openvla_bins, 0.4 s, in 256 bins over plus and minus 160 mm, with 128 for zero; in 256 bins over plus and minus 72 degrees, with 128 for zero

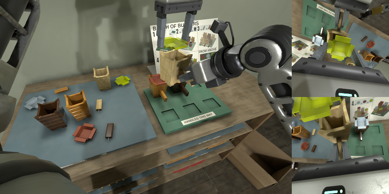R 123 -62 415, -37 9 92, 86 -34 38, 13. L 79 -164 384, -2 73 69, -87 33 -37, 77. Base. Head 26 45. Camera 1338, 0 -71 -71

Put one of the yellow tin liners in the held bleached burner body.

128 128 128 128 128 128 0 138 132 135 128 127 128 169 128 128 128 128 128
